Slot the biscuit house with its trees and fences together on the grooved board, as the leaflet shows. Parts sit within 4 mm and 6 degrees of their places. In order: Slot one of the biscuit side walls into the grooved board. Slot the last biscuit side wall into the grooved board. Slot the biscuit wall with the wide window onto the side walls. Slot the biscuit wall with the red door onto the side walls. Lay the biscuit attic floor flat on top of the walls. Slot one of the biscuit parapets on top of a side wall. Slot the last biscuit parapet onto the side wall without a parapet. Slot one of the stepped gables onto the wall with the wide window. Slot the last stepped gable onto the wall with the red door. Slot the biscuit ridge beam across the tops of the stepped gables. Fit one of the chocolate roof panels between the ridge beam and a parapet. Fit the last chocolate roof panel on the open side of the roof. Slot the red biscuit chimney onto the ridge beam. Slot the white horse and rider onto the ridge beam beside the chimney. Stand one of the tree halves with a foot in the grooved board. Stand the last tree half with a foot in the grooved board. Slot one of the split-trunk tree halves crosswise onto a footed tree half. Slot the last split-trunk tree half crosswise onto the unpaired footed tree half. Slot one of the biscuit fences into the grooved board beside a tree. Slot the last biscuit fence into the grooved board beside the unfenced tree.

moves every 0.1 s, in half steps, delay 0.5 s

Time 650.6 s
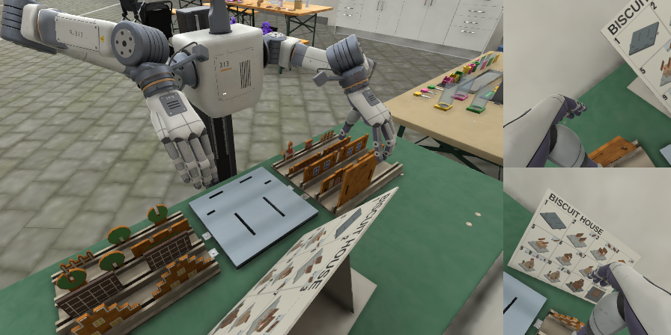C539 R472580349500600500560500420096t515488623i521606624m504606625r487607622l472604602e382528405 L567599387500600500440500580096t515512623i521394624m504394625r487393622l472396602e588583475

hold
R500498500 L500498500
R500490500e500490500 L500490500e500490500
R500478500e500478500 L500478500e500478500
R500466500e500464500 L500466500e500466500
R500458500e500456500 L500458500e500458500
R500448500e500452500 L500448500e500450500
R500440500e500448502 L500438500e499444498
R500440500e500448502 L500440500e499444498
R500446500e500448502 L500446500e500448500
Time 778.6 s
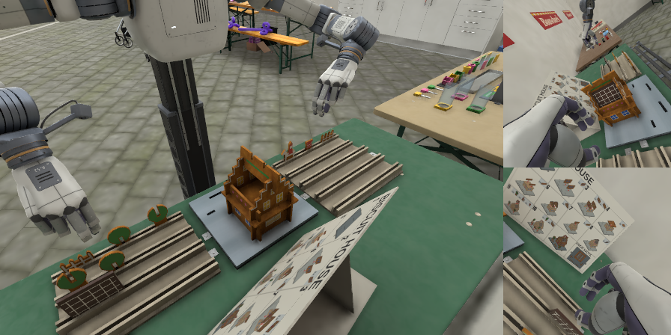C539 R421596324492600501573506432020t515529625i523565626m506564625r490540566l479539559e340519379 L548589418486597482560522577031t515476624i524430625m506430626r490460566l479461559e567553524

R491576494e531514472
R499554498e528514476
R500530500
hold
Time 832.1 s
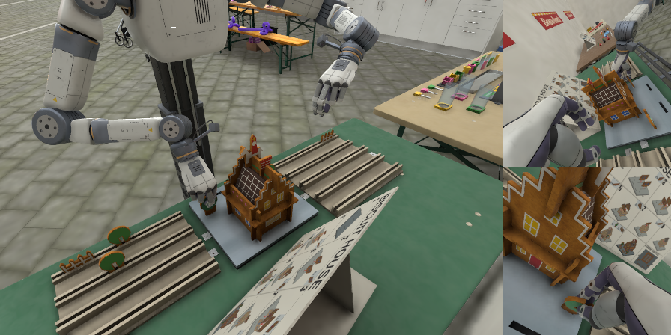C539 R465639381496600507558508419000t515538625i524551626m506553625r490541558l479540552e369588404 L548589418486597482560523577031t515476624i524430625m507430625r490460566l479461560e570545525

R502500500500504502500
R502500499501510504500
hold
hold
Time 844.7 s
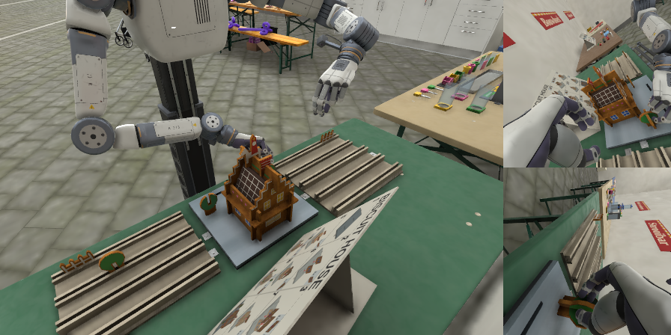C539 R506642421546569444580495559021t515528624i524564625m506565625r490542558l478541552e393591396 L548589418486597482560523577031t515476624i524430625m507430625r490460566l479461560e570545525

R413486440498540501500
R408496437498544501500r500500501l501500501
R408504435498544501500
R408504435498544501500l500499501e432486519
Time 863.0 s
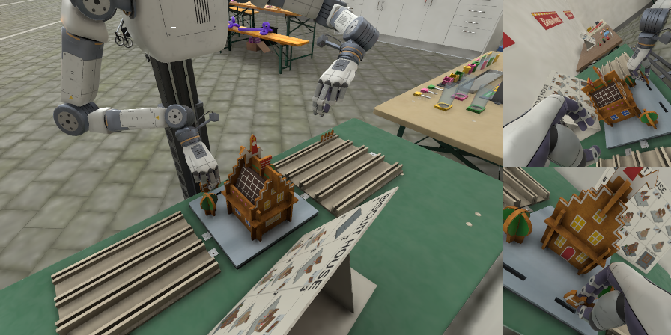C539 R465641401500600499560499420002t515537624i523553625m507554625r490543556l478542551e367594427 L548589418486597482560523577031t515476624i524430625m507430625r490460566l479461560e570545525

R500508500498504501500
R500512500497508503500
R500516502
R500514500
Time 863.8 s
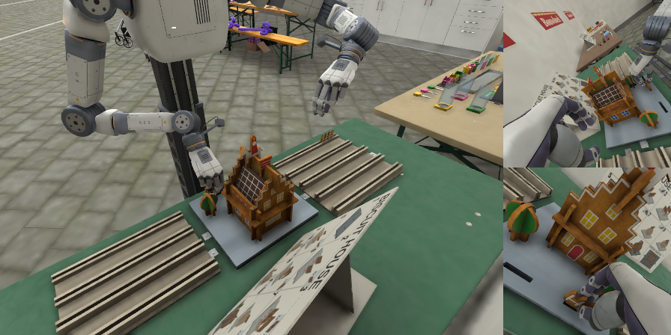C539 R467647402499600498558499419002t514537624i523553625m506554626r490543556l478542551e369595429 L548589418486597482560523577031t515476624i524430625m507430625r490460566l479461560e570545525

hold
Rt501509497i499495498m500496498 L504486509502496500500
R500500500t500499500i500499500m500499500 L509478521502488500500
Rt500498500i500502500m500502500 L517494541504476499500
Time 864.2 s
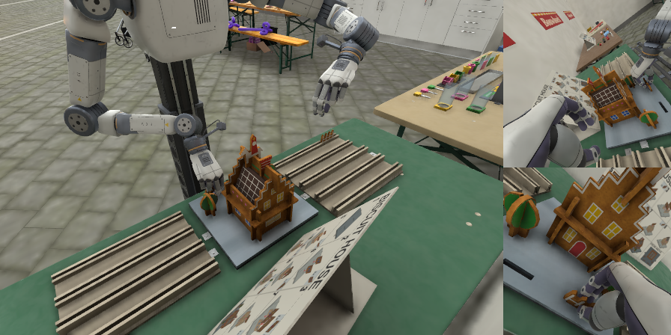C539 R467649402498600497557499418002t514537624i523553625m506554626r490543556l478542551e370596430 L548589418486597482560523577031t515476624i524430625m507430625r490460566l479461560e570545525

Rt500496500i500504500m500504500 L521528558506464499500
Rt500491500i501513500m500513500r500499502l500499501 L527552570508458500500
R500496500t501487500i500516500m500515500r501497503l501498505 L527558570508458500500
R500478500t501492500i500511500m500511500r500498506l500499503 L529562569508458500500
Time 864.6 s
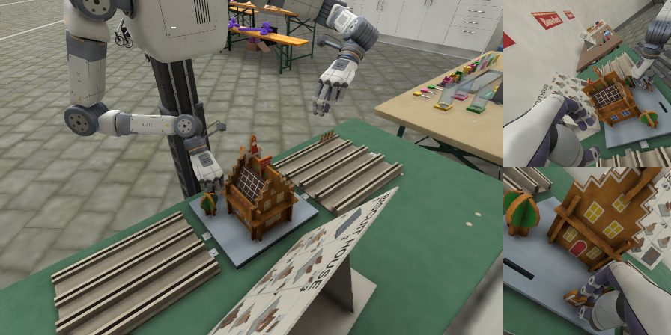C539 R467650402499600497557499418002t514537624i523553625m507554626r490543556l478542551e370596430 L548589419486597482559523577031t515476624i524430625m507430625r490460566l479461560e570545525

R500456498m500504500r500499504l501499505 L527562568508458500500
R499434496500498500500l500500503e497496487 L527562568508458500500
R496420491500494500500r500500502e492492473 L527560570508458500500
R492420473499482498500r500500502l500500502 L527558568508458500500
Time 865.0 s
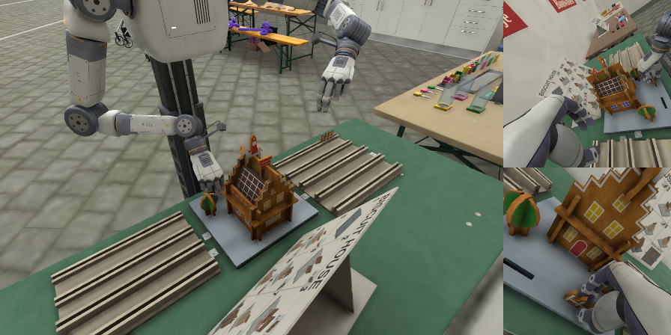C539 R467650402498600497557499418013t514531624i523559626m507560626r490543556l478542551e370596430 L552591428490598483542519588031t515476624i524430625m507430625r490460566l479461560e568537537

R488426456499470496500r500500502 L528558566508458500500
R484438445499464494500r500500502 L525554561509462498500
R484444447499464494500r500500502 L523552559509464498500
R484448445499462494500r500500502l501499501 L525552559508462500500
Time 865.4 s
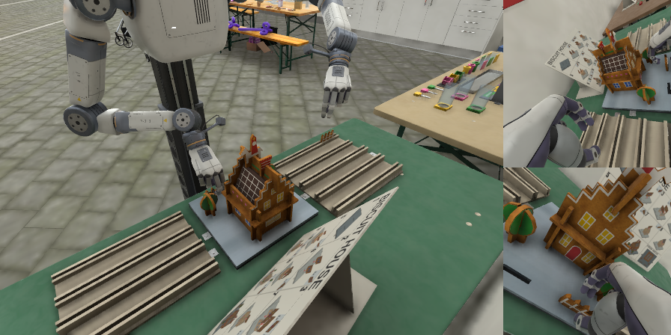C539 R467643401498600497557499418032t515523624i523570626m507570626r490540562l478540557e370595430 L558603442494599487516514598031t515476624i524430625m507430625r490460566l479461560e565528547

R485446443499460494500 L528556564506460499500
R482444438500458492500 L529560567506458499500
R482444438500456492500 L529560567506458499500
R480444438500456492500 L528560564508458500500
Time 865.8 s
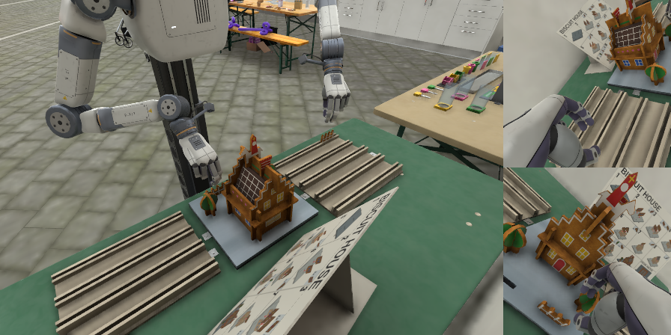C539 R465629395501600497570497428032t515523624i523570626m507570626r490540564l478540558e364590418 L563614454497599491490509599031t515476624i524430625m507430625r490460566l479461560e563522551

R482444438500458492500 L527564562508460500500
R480444436500458492500 L521564550506468499500
R482444438500458492500 L511558531502480499500
R482444436499458494500 L505542514
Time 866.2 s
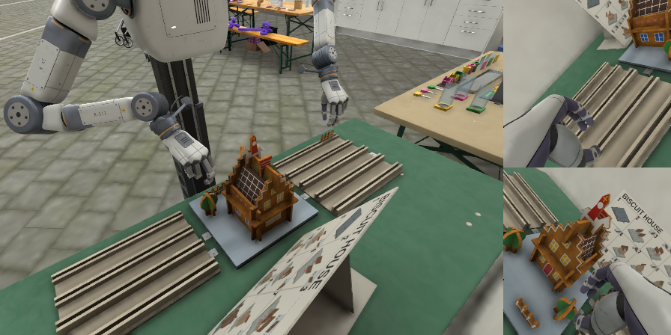C539 R462620385506600497584494446032t515523624i523570626m507570626r490540566l479539559e355577400 L567623465498600494469505595031t515476624i524430625m507430625r490460566l479461560e562521552

R482442436501458494500
R482444436502456492500
R482444438500456492500
R482444438500456492500
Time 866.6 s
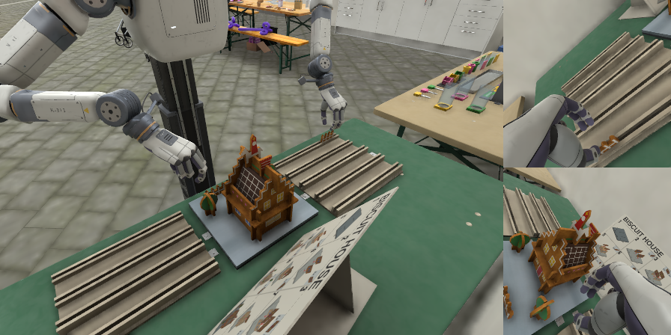C539 R458608372512599499596488475031t515523624i523570626m507570626r490540566l479539560e347556385 L573637478499600499443500582031t515476624i524430625m507430625r490460566l479461560e562525552

R484444439500456492500
R486460447500460492500
R490492463499470494500
R494514480500482498500
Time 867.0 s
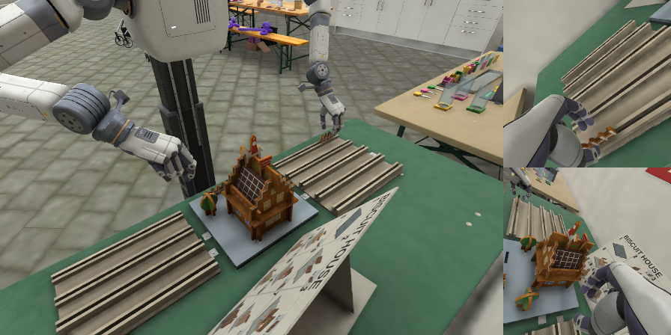C539 R455599361515599501599485498031t515523624i523570626m507570626r490540566l479539560e346542378 L574642480500600500440500580031t515476624i524430625m507430625r490460566l479461560e562529552

R498514491
hold
hold
hold
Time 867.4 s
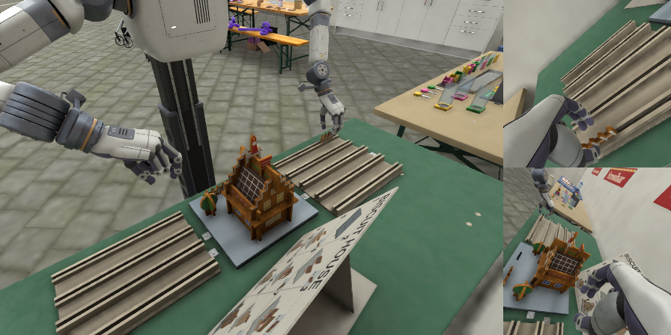C539 R452588350520598506594479526031t515523624i523570626m507570626r490540566l479539560e350544375 L573642480500600500440500580031t515476624i524430625m507430625r490460566l479461560e562529552

L500520500t500496500i500505500m500505500
L500536498
L498546500499498498500t500496500i500505500m500505500
R500500500 L500538500t500497500i500505500m500505500
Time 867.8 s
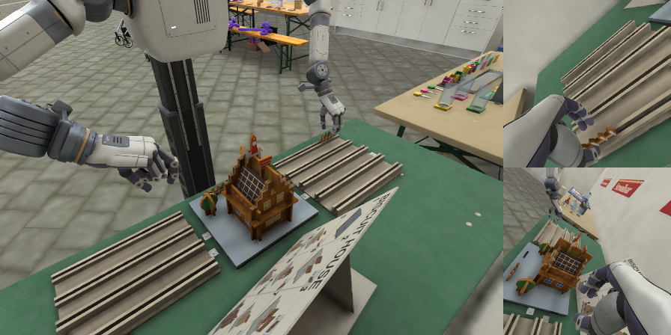C539 R451589346521597508591478536031t515523624i523570626m507570626r490540566l479539560e353547374 L573642480500600500440500580031t515476624i524430625m507430625r490460566l479461560e562529552

L500526500t500497500i500505500m500505500e499520494
L500512500t500497500i500505500m500505500e504506493
Lt500496500i500505500m500505500e503500497
Lt500496500i500505500m500505500
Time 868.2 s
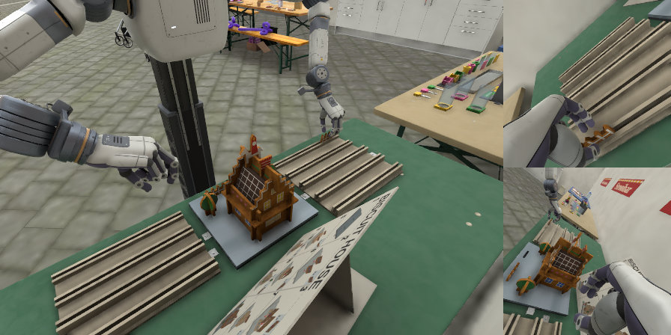C539 R451589346521597508591478536031t515523624i523570626m507570626r490540566l479539560e353547374 L573645480500600500440500580025t515474624i524434625m507434625r490460566l479461560e562532551

Lt500496500i500505500m500505500
Lt500496500i500501500m500505500
Lt500496500m500505500
Lt500498499i499504499m500502499
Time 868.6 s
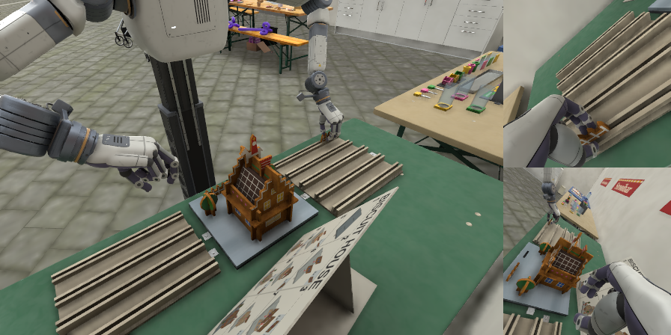C539 R451589346521598508591478536031t515523624i523570626m507570626r490540566l479539560e353547374 L573650480501600499440502580014t515470624i524440625m507441625r490460566l479461560e561537550

Lt501492497i499506498m499504497r500500499l500500499
Lt501491497i499506498m499505497r500500497l500500497
L500500500t501490497i499505498m499506497
L500492500t501489497i499505498m499507497r500500497l501500497
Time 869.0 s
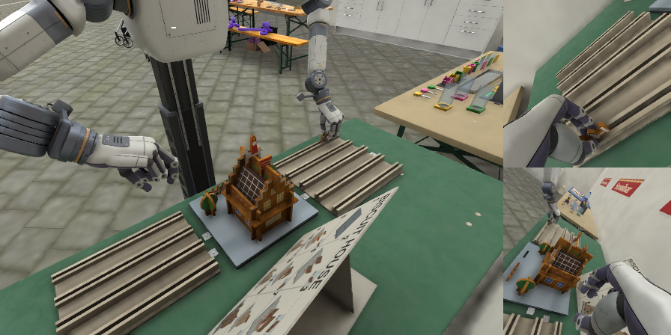C539 R451589346521598508591478536031t515523624i523570626m507570626r490540566l479539560e353547374 L573650480501600499440502580006t515466624i524443626m507446626r490460566l479461560e561537550

L500476500t501488496i499506498r500500497
L500456500t501487496m500508497l500499498
L495438497t501486495i498507498m500508496r500500497l500500498
L482432490
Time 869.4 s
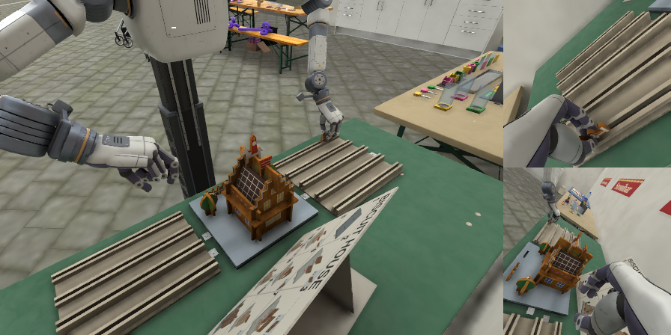C539 R451589346521598508591478536031t515523624i523570626m507570626r490540566l479539560e353547374 L573650480501600499440502580003t515464624i524446625m506446625r490460564l479461558e561537550

L451448472t502484494i498508497m499508495r500499497l500499498
L420472456
L396492445
L394502444t501485495m499508496r500499499l500499498
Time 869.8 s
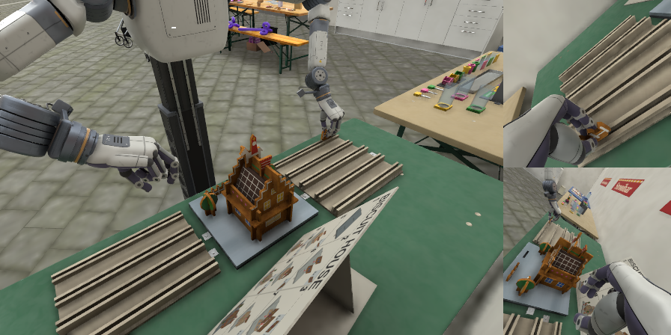C539 R451589346521598508591478536031t515523624i523570626m507570626r490540566l479539560e353547374 L573645480501600499440501580002t515464624i524447625m506447625r490460561l479460555e562533551

L393504442
L393504442500502502500
L391504441r499499499e484594465
L393504442e479598458
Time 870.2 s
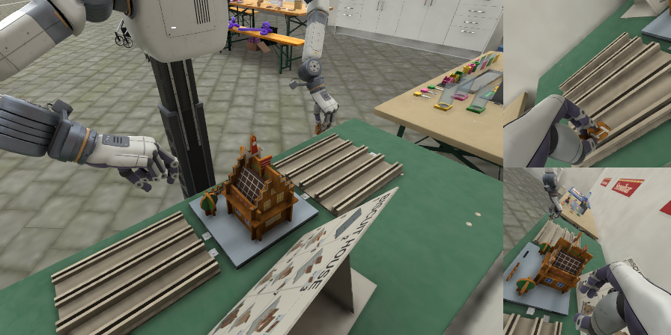C539 R451589346521598508591478536031t515523624i523570626m507570626r490540566l479539560e353547374 L563636474501600499440502580002t515464624i524447625m507447625r490459558l478459553e562529551

L394504442e470602452
L394504442e461604448
L395504438e453606439
L399504431e447604430
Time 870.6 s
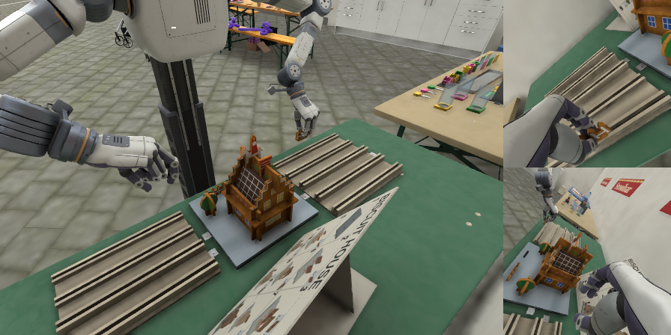C539 R451589346521598508591478536031t515523624i523570626m507570626r490540566l479539560e353547374 L545637465501600499440501580002t515464624i524447625m506447625r490458557l478458551e561543548

L407504425e442596423
L413504418500500502500e438588415
L418504411e437578409
L426506406e436566405
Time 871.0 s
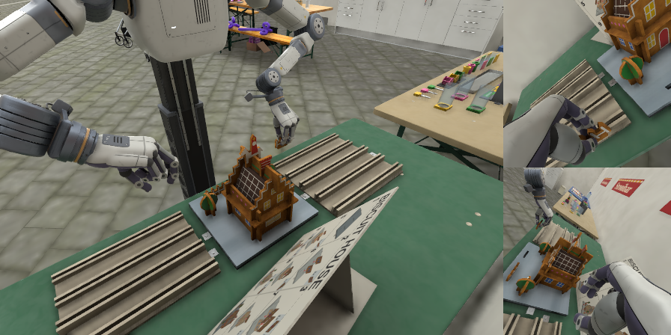C539 R451589346520598508591478536031t515523624i523570626m507570626r490540566l479539560e353547374 L525638454501600499440501580002t515464624i524447625m506447625r490458556l478458551e555562539

L431510408e438554405
L439518418e442542416
L460530445e459526447
L482536473e476512478
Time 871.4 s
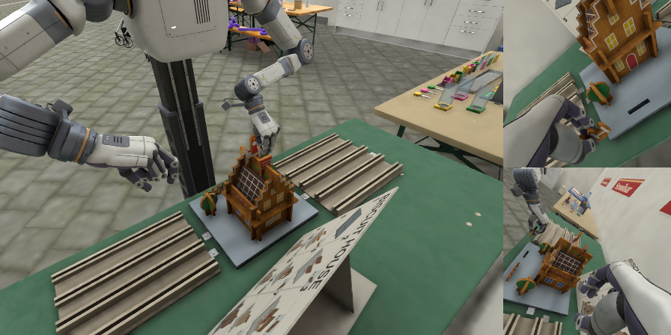C539 R451589346520598508591478536031t515523624i523570626m507570626r490540566l479539560e353547374 L505639438500600499440501580002t515464624i524447625m506447625r490458556l478458551e545581525

L497528495e493504496
hold
L500502502
hold
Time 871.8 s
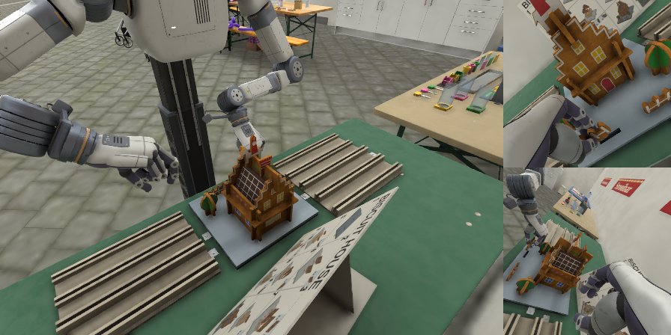C539 R451589346520598508591478536031t515523624i523570626m507570626r490540566l479539560e353547374 L492641421500600499440501580002t515464624i524447625m506447625r490458556l478458551e533592508

hold
L500508500496498499500
L500514500494498499500
L500516500
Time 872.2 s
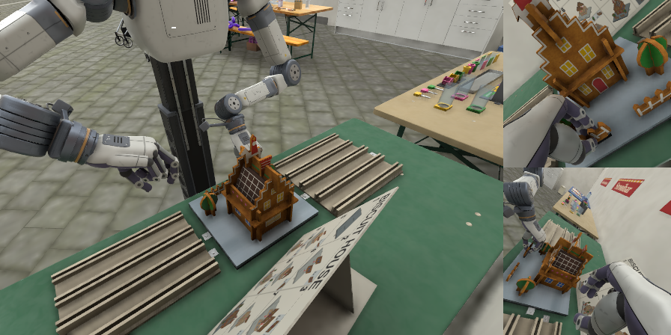C539 R451589346521598508591478536031t515523624i523570626m507570626r490540566l479539560e353547374 L491645420500600499440501580002t515464624i524447625m506447625r490458556l478458551e530594505

L500514500
L500516498
L500518500
L500514500
